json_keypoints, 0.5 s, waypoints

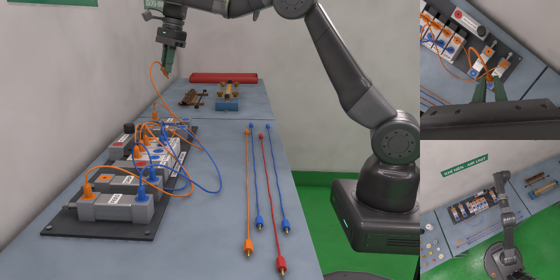R 698 -230 1036, 19 9 -98, 65 -76 6, 14. Base. Camera 457 857 1194, 9 -93 -34, -100 -9 -1
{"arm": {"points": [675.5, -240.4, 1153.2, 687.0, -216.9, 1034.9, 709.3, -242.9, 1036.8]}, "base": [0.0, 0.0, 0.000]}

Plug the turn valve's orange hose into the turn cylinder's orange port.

{"arm": {"points": [709.8, -228.3, 1094.4, 757.9, -182.7, 993.9, 769.8, -199.1, 994.2]}, "base": [0.0, -0.1, 0.000]}
